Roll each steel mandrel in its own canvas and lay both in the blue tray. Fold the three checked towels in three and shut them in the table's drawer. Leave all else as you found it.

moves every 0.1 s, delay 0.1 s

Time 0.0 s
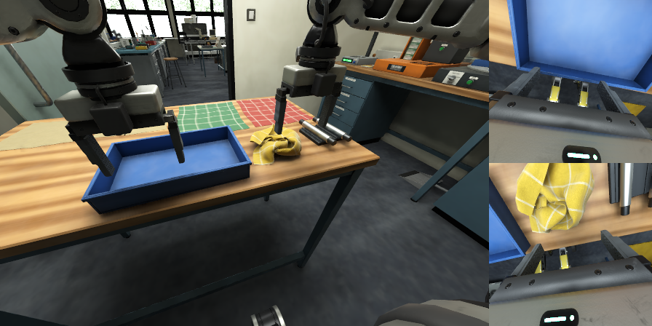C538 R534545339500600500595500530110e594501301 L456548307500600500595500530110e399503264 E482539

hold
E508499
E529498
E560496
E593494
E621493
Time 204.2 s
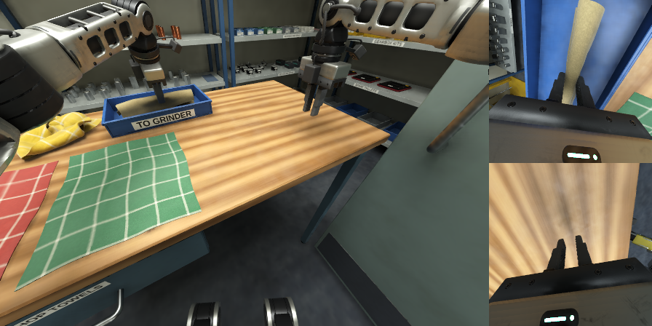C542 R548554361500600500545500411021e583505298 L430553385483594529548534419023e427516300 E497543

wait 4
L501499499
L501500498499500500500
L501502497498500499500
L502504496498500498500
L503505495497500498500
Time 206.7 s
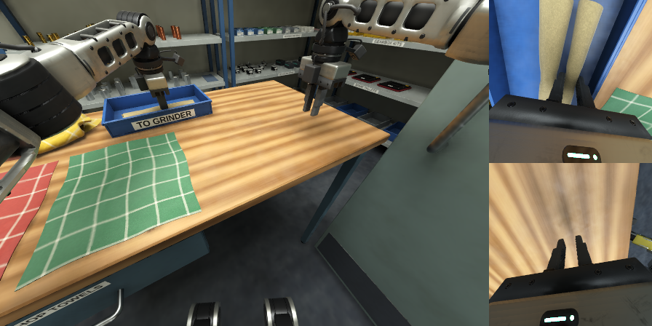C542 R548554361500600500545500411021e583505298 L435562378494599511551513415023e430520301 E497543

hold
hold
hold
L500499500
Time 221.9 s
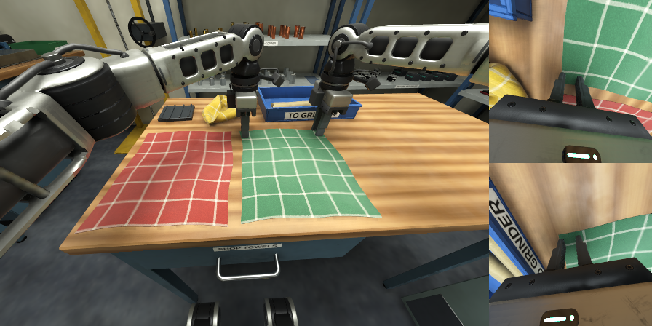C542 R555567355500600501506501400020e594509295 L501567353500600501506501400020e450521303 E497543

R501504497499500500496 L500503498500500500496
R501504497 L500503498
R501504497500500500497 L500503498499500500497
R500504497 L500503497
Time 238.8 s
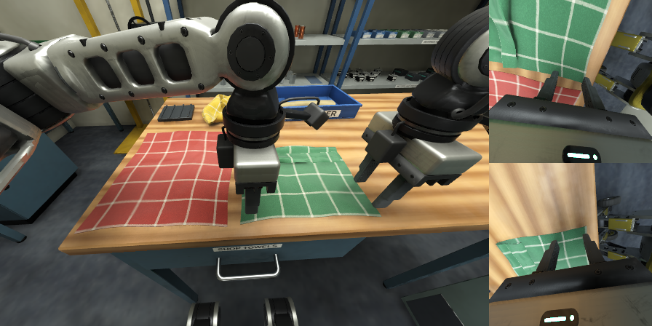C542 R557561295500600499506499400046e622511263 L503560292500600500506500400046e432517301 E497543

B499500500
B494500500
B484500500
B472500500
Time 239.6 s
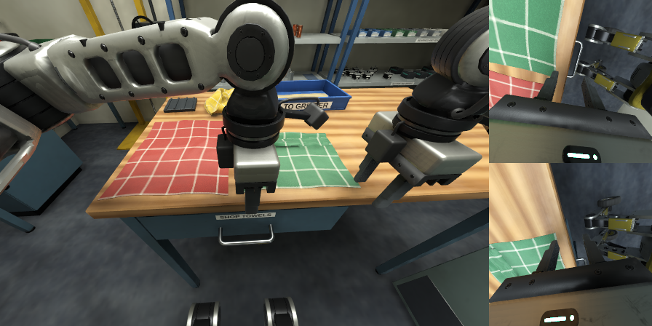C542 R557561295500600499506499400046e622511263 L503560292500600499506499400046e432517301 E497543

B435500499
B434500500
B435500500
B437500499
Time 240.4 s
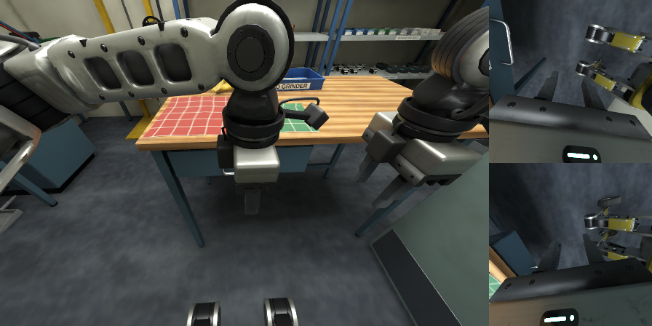C542 R557560295500600500506500400046e622512263 L503560292500600500506500400046e432517301 E497543

B478500500
B489500500
hold
hold
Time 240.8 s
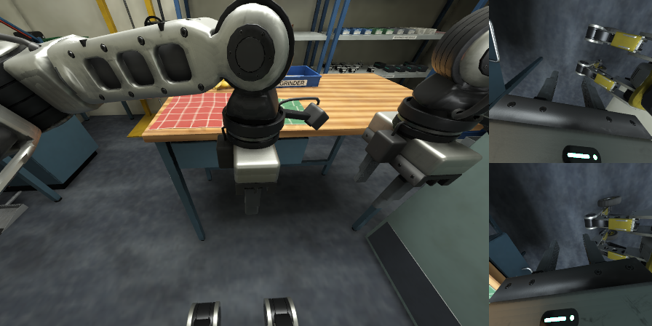C542 R557560295500600500506500400046e622512263 L503560292500600500506500400046e432517301 E497543

hold
hold
hold
L500501503502500500500
L499503507504500500497
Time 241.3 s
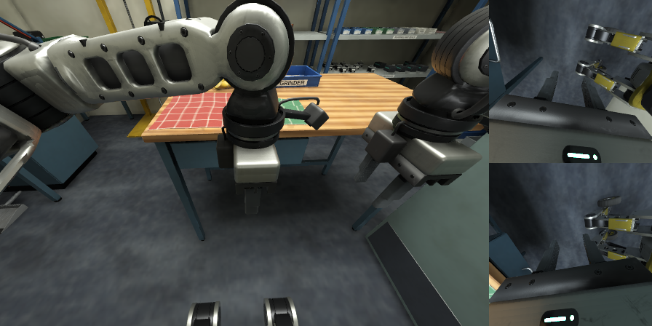C542 R557561295500600500506500400046e622511263 L503560292500600500506500400046e432517301 E497543

L499506513507500500500
L498508518509500501497
L498510523512500501500
L498512527514500501497
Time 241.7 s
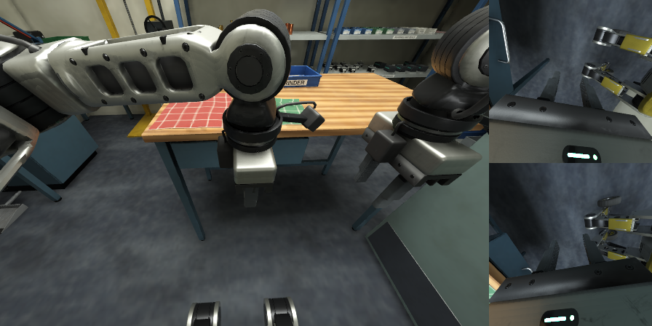C542 R557561295500600499506499400046e622511263 L502563297499600509506509401040e432517301 E497543

L497514530516500501500
L497515533517500501496
L497515534517500501500
L497516534517500501500
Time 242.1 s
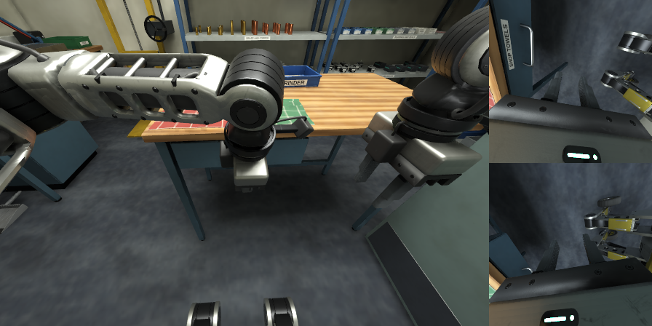C542 R557561295500600499506500400046e622511263 L501568310498595531505531405033e431518301 E497543

L497516533517500500500
L497515532515500500497
L497515529513500500500e501503500
L498515527511500501500e502505501
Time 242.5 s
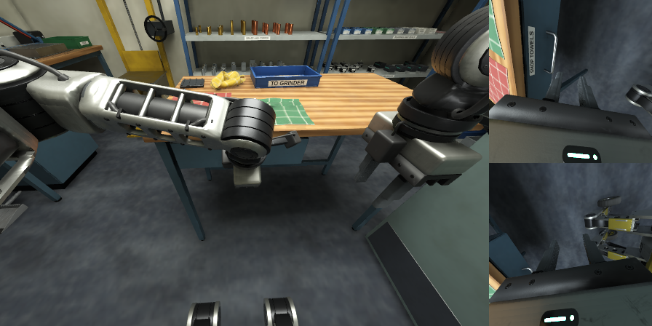C542 R557560295500600500506500400046e622512263 L500576326497583555505555417030e430521301 E497543

L499515525509500501500e503509502
L498517525508500500500e501512502
L498519524507500500500e502511501
L498518523506500500500
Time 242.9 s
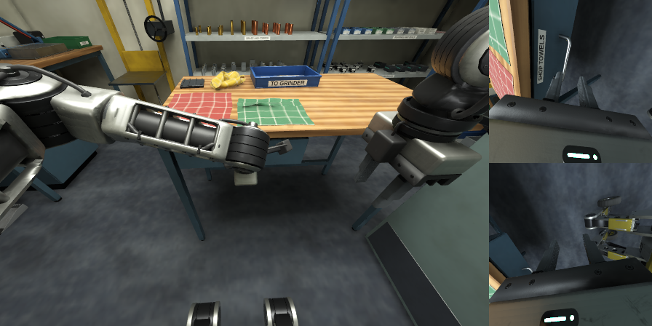C542 R557561295500600499506499400046e622512263 L499583336496576565505565424030e431524302 E497543

L499514518505500500500
L499509512504500500500
L500505506
hold
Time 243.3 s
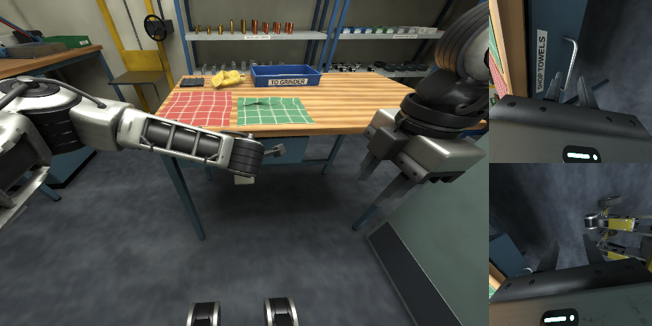C542 R557559295500600500506500400046e622511263 L498587344496571570505570429030e432527302 E497543

hold
hold
L500502502
L499505505
L499509509
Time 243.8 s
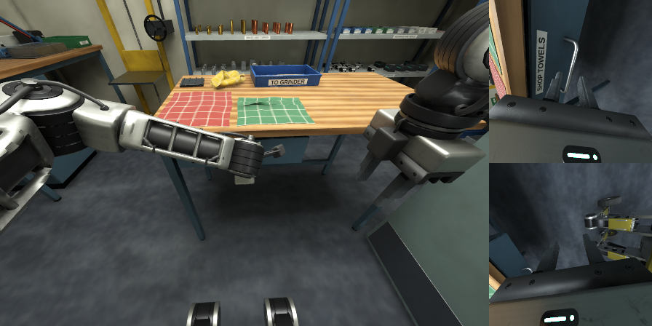C542 R557559295500600500506500400046e622511263 L498588345496571571505571429030e432528302 E497543

L499511512
L500512513
L499512512
L499510510
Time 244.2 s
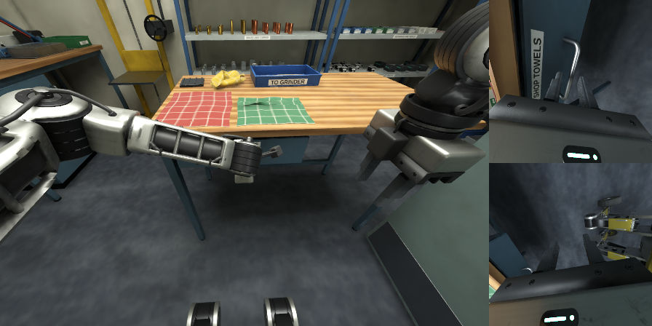C542 R557559295500600499506499400046e622511263 L498593350496571571505571429030e433530302 E497543

L499506507
L500503503
L500501501
hold
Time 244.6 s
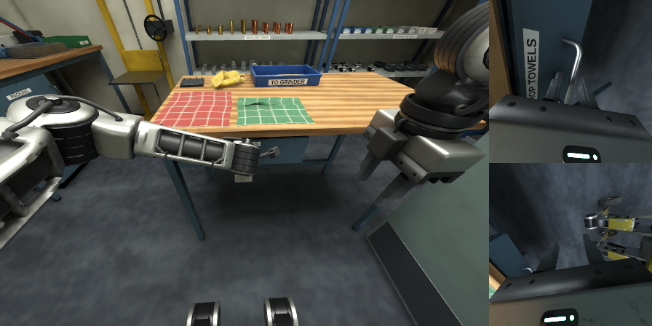C542 R557559295500600500506500400046e622511263 L498596353496571571505571429030e433532302 E497543

L500500500500500500485
hold
hold
hold
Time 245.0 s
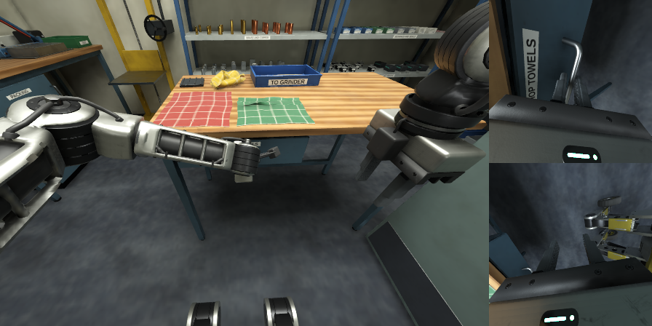C542 R557559295500600499506499400046e622511263 L498596353496571571505571429015e433532302 E497543

L500500500500500500485
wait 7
L500500502
hold
hold
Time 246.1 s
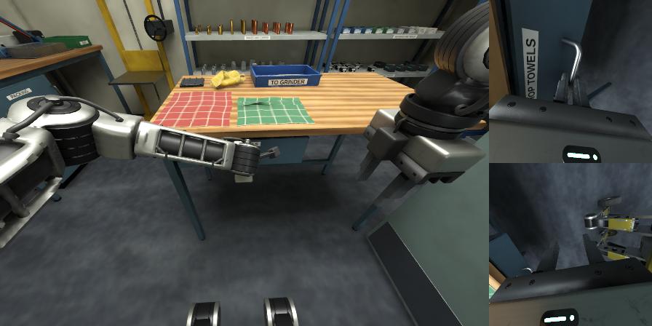C542 R557559295500600500506500400046e622511263 L498596353496571570505571429010e433532302 E497543

hold
L500500500
L500500498
L501500493
L501500488
L502500481
L502500478
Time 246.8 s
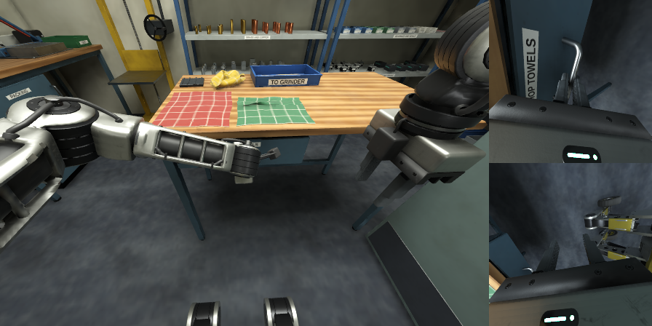C542 R557560295500600499506499400046e622511263 L498596350496570571505571430010e433533302 E497543

L502500475
L502500474
L502500472
L502500470
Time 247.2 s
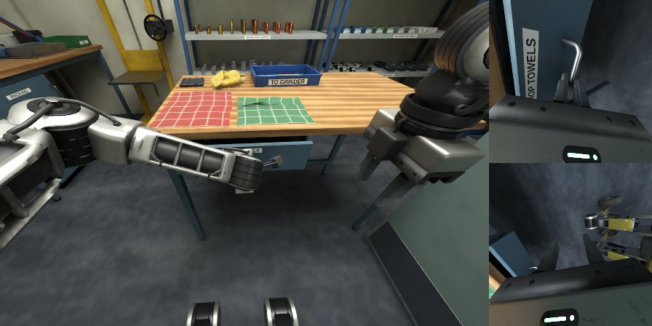C542 R557560295500600499506499400046e622511263 L498596343496570571505571430010e433533302 E497543

L502500468
L502500468
L502500468
L502500467
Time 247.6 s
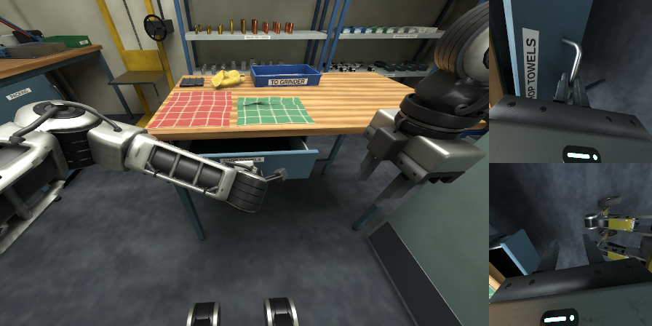C542 R557560295500600499506499400046e622511263 L499596332496570571505571430010e434534302 E497543

L502500468
L502500469
L502500470
L502500471
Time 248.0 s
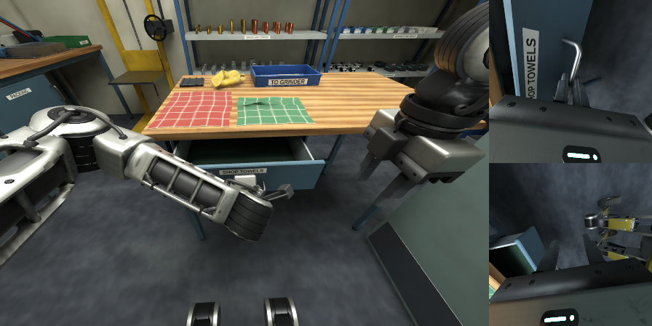C542 R557560295500600499506499400046e622511263 L500596319496570571505571430010e438537302 E497543

L502500474
L502500477
L501500479
L501500482
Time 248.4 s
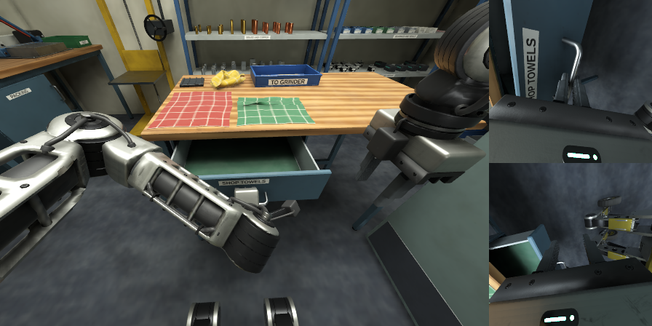C542 R557560295500600499506499400046e622511263 L500596311495570571505571430010e440539302 E497543

L501500486
L501500490
hold
L500500494
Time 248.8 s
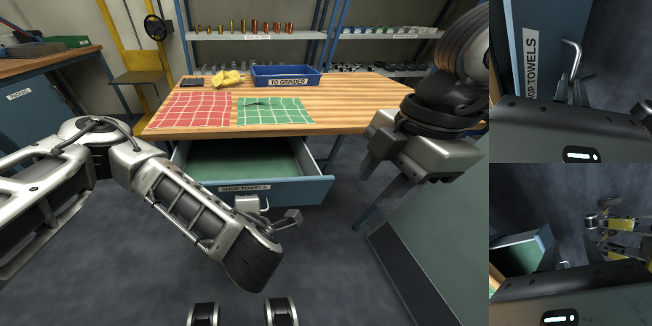C542 R557560295500600499506499400046e622511263 L501596307495570571505571430010e443540302 E497543

hold
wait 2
L501500493
L501500490
L501500485
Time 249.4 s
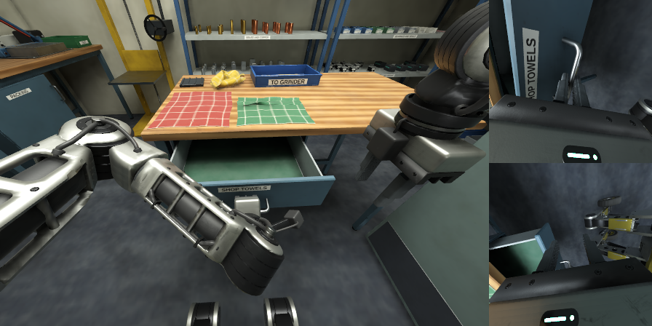C542 R557560295500600499506499400046e622511263 L501596306495570571505571430010e443540302 E497543

L501500482
L501500479498501500500
L501500477497501500500
L501500476
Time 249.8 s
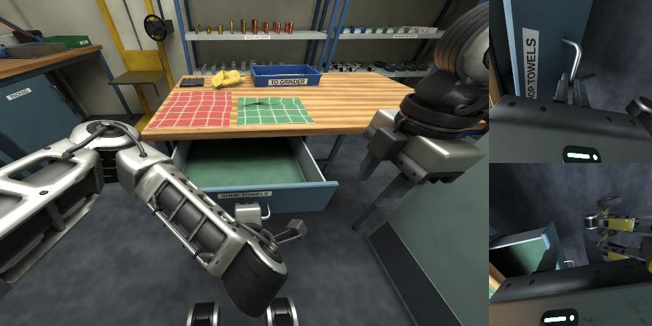C542 R557560295500600499506499400046e622511263 L501596301495570571505571430010e446542302 E497543

L501500476
L501500477498501500500
L501500480
L501500484
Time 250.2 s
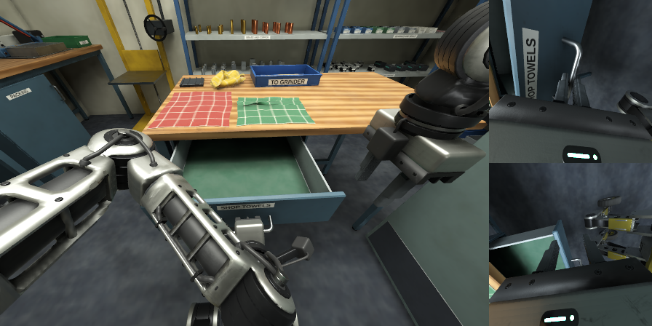C542 R557560295500600499506499400046e622511263 L502596293496571570505570429010e450546301 E497543

L500500488498501500500
L500500492
hold
hold
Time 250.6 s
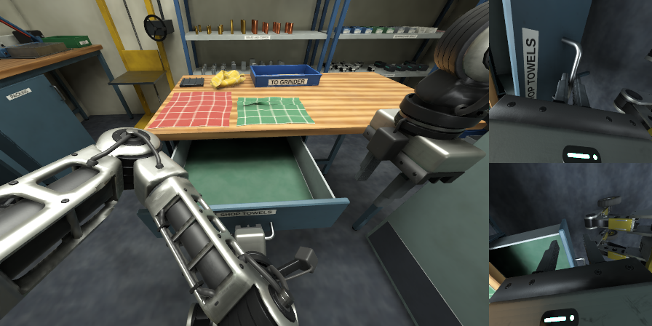C542 R557560295500600499506499400046e622511263 L502596290496572569505570428010e453545301 E497543

L500500500500500500500
hold
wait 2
R500500501 L500500498498500500510
L500500496495500500520e499493501
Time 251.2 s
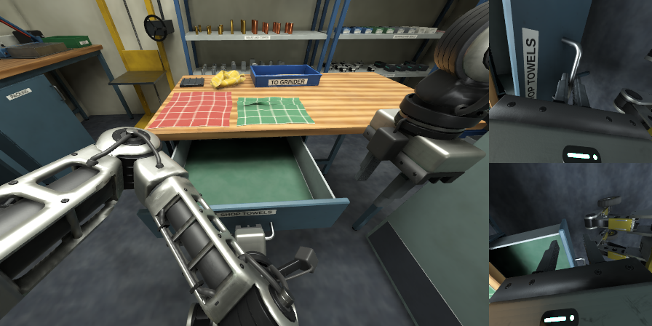C542 R557560295500600499506499400046e622511263 L502596290496572569505570428010e453545301 E497543

R500499502 L500500496493500500500e497489502
R500499503 L500499498492500500500e494489502
R500499504 L500497497491500500500e492487503
R500498505 L500493496490501500500e491481503
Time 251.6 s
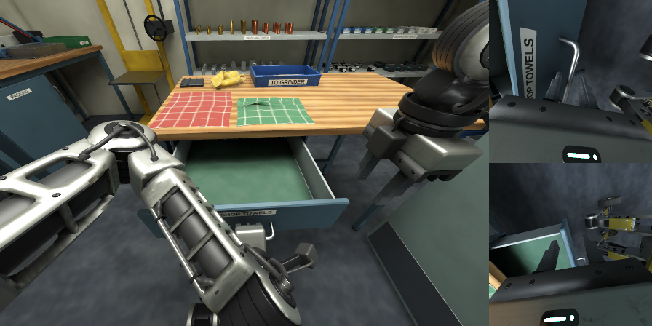C542 R557559296500600500506500400046e621511264 L502596289496578563505563422030e452541302 E497543

R500498505 L500488495489501500500e490475503
R499498506 L500484494487500500500e489474502
R499498507e498498503 L500480495485500499500e484474501
R500498508501500500500 L501476498484500499500e478480500
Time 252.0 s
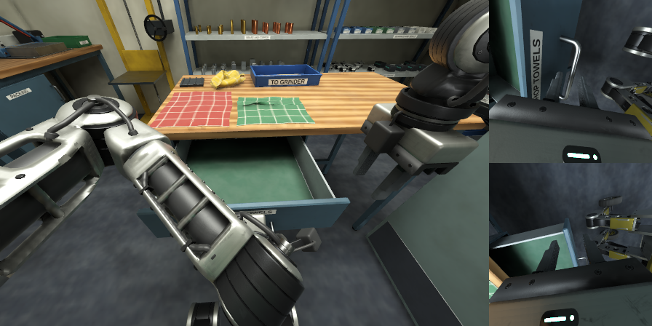C542 R557558298500600499506499400046e621510265 L502591286496587549505549413030e448532303 E497543

R500498508 L501471500483500499500
R500497508 L500468501482500499503
R500498509 L500468503483500499500
R500498510 L500469505486500499504
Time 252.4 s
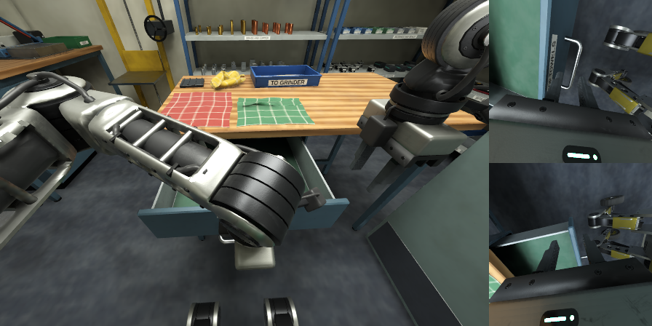C542 R557558302500600500506500400046e620509266 L502579286498597525505526403031e438526303 E497543

R499498513 L500472510489500500500e491487497
R499498516 L499473516492500500504e490481496
R499498520 L500474524493499500500e492482496
R499497523 L500476530494499500503
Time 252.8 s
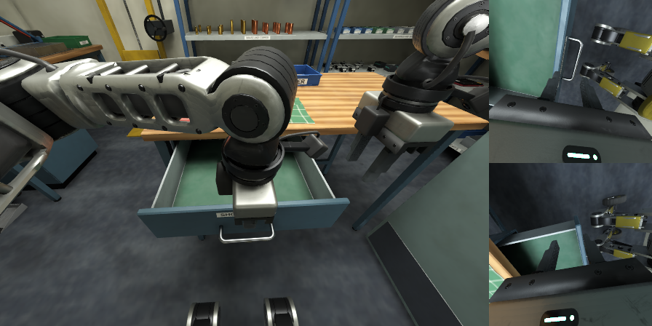C542 R557557307500600500506500400046e618508269 L502566290499600508505508400039e433520301 E497543

R499498526 L500482534496500500500
R499499528 L499488535497500500500
R498500532 L499494537
R498500537 L499499540
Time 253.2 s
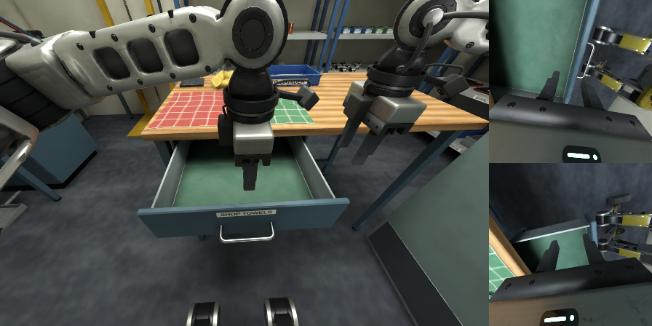C542 R557556318500600500506500400046e614507275 L502557304499600500506500400042e432517301 E497543

R497501543e479494522 L498501545500500500500
R497502548e475495524 L498501549500500500503
R497501550e472498526 L498501552500500500500
R498502549e470501526 L499501552
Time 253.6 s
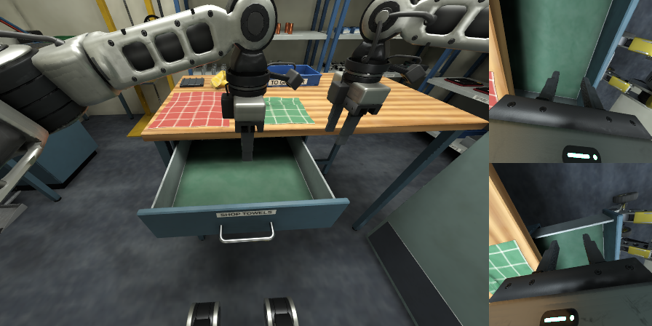C542 R555556336500600500506500400046e605505284 L501557323499600499506499400046e435518301 E497543

R497502545 L499501551
R498502540 L499501548
R499501530 L499501542
R499500519 L499500536501500500500
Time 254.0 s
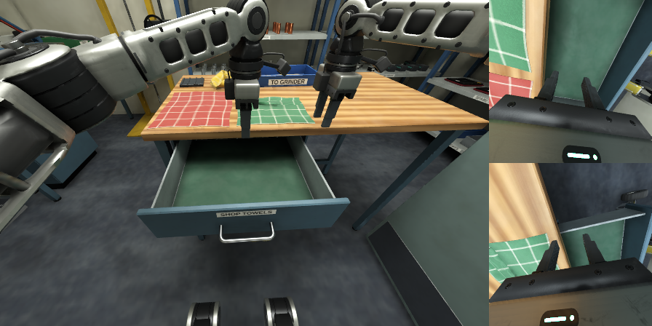C542 R554557356500600499506499400046e592506294 L500557345499600498506498400045e446518302 E497543

R499500509 L500500527
L500500517
L501500508
R500499500
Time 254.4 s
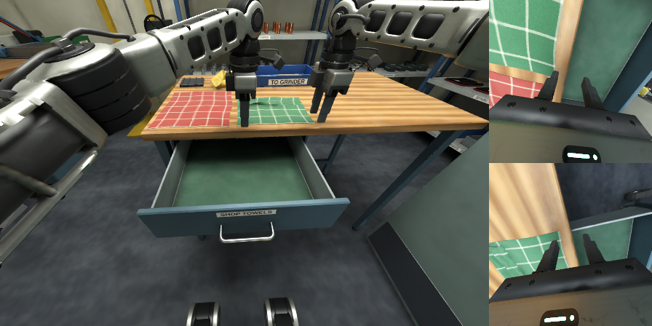C542 R554557361500600500506500400046e587507297 L500558356500600498506498400045e458517301 E497543

hold
L500499500500500500500
hold
L500500500
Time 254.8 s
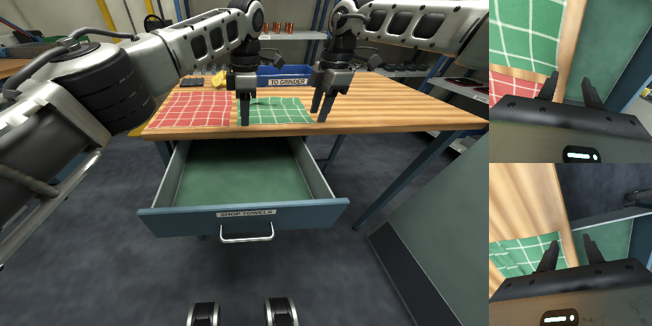C542 R554557361500600500506500400046e588507297 L500558357499600499506499400045e459517301 E497543

hold
hold
hold
L500501499
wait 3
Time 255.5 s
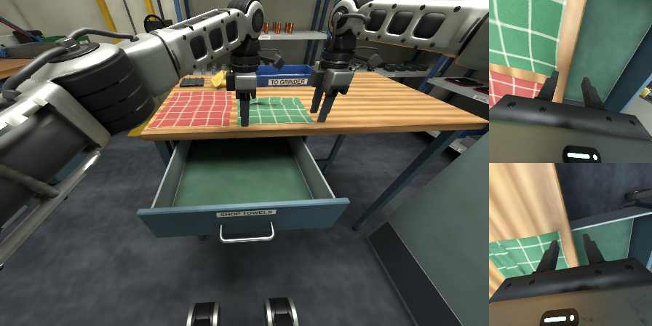C542 R554557361500600500506500400046e588507297 L500558357499600499506499400045e458517301 E497543

B504500500
B516500500
B532500500
B546500499
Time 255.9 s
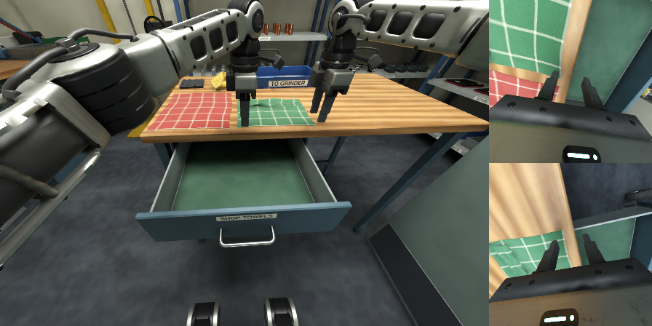C542 R554557361500600501506501400046e588507298 L500558357499600499506499400045e458517301 E497543

B552500499
B550500499
B542500500
B527500500
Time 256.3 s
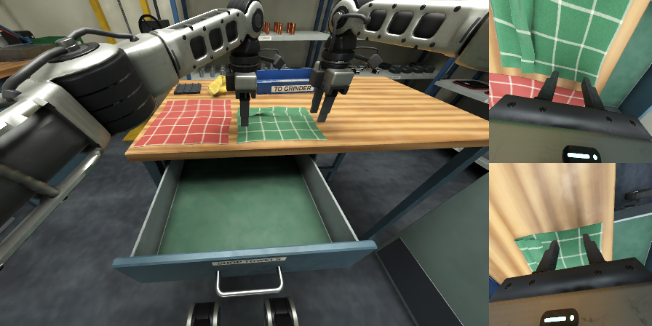C542 R554557361500600500506500400046e588507295 L500558357499600499506499400045e458517298 E497543

B511500500
hold
hold
hold
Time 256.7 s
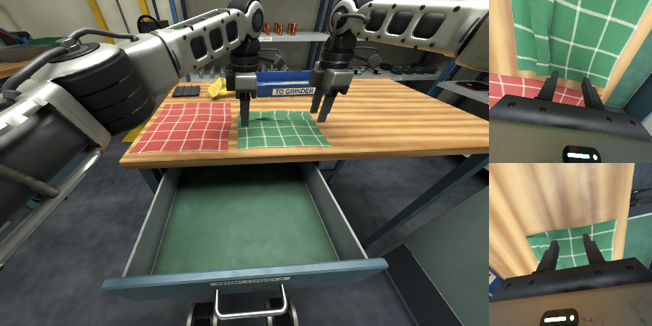C542 R554557361500600500506500400046e587507297 L500558357499600499506499400045e458517301 E497543

hold
hold
R500502500 L500502500
R500505500 L499505501
R499509501 L499508502
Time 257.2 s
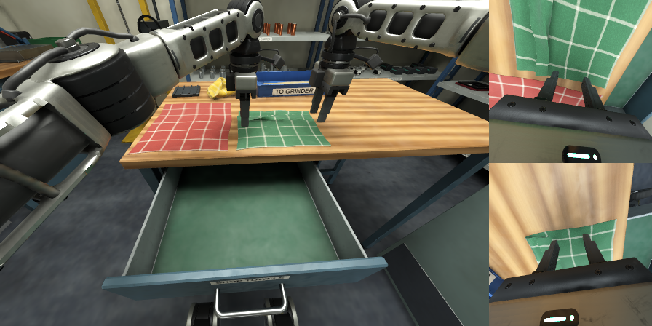C542 R554557361500600500506500400046e588507297 L500558357499600499506499400045e458517301 E497543

R499512501 L499510502
R499513500 L499511502501500500500
R499512500 L498510502501499499500
R499509501 L499508502
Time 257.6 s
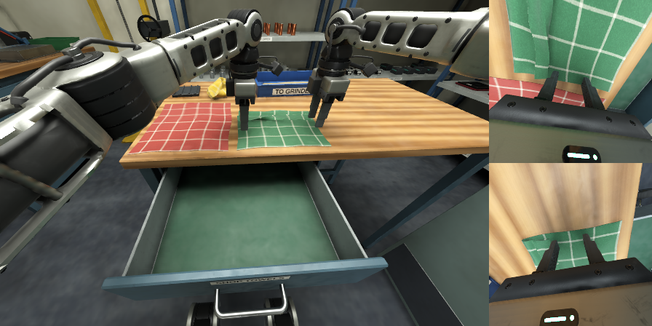C542 R554562361500600500506500400046e588509298 L500562358499600499506499400045e457520301 E497543

R499507501 L499506501
R500504500
hold
hold
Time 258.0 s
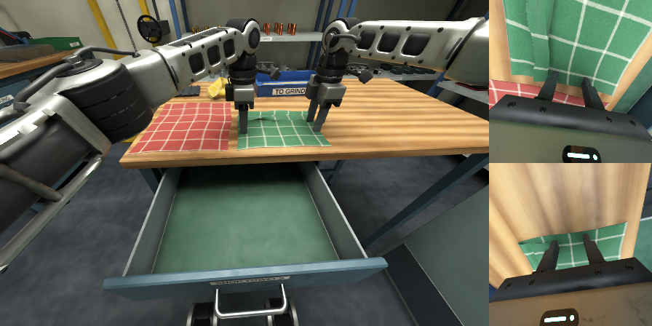C542 R553565361500600500506500400046e588510298 L499565358500600500507500400045e456521302 E497543

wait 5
R500501500
R500502500 L500502500
R500503500 L500503500
R500503500 L500504500
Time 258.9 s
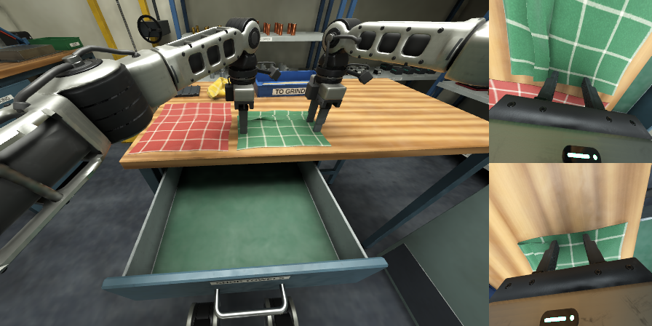C542 R553565361500600500506500400046e588510298 L499565358500600500507500400045e456521302 E497543

R500503500 L500503500
R500504500 L500503500
R500504500500500500495 L500503500500500500496
hold
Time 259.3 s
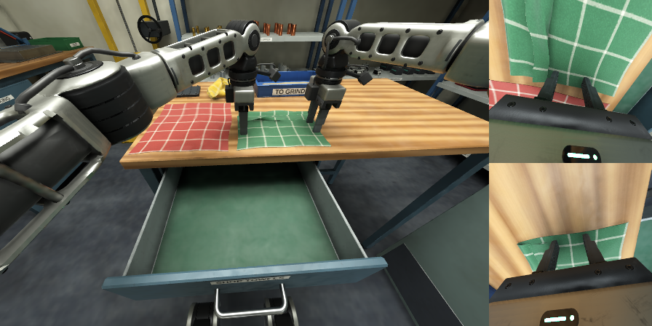C542 R553565362500600500506500400046e588511298 L499565358500600500507500400045e456522302 E497543

L500504500
R500503501
R500503501499500500496 L500503500500500500496
hold
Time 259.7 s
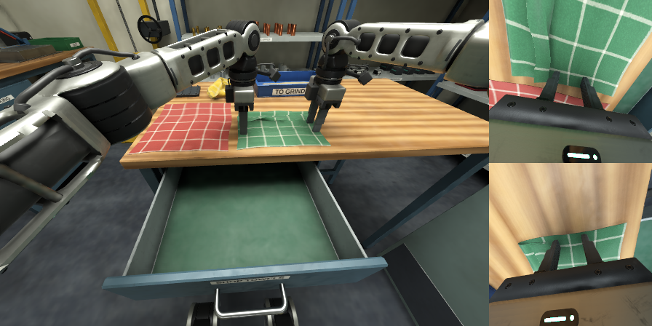C542 R553565362500600500506500400037e588511298 L499565358500600500507500400037e455522302 E497543

R500503500500500500497
hold
hold
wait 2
R500504500
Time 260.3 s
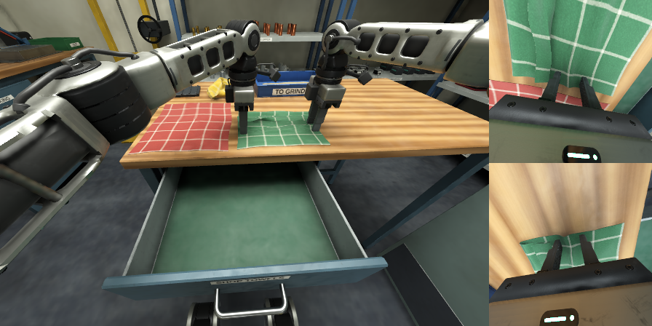C542 R553565362500600500506500400035e588511298 L499565358500600500507500400037e455522302 E497543

R500504500500500500503
hold
hold
R500504500499500500497 L500504501
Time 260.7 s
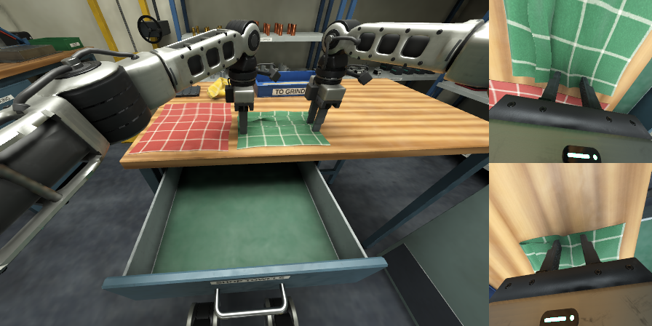C542 R553565362500600501506501400037e588511298 L499565358500600500507500400037e455522302 E497543

R500503500
hold
R500504500 L500503501
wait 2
R500504500500500500503
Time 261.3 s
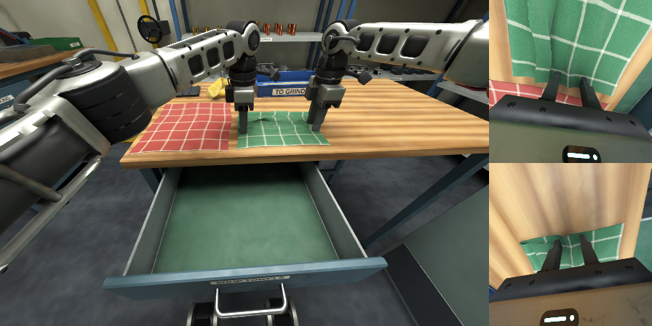C542 R553565362500600500506500400035e588511298 L499565358500600500507500400037e455522302 E497543

hold
hold
R500503500499500500497
R500504500 L500504500
